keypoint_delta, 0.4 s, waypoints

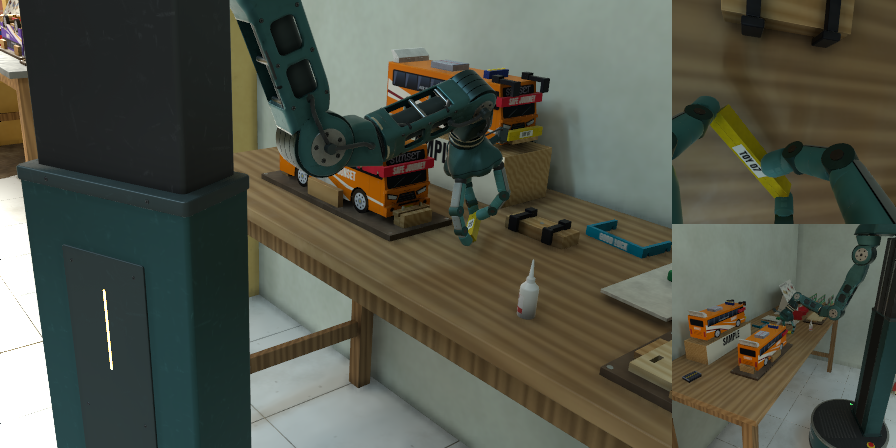R 276 425 1154, 35 94 -2, 20 -9 -98, 80, tips 0 -69 154, -10 -6 134, -56 32 153. Base. Camera 481, 1 36 93, 100 -3 0

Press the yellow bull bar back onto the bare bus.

R464516506577468478583436514t500509501i501500501m510494500 B500500499
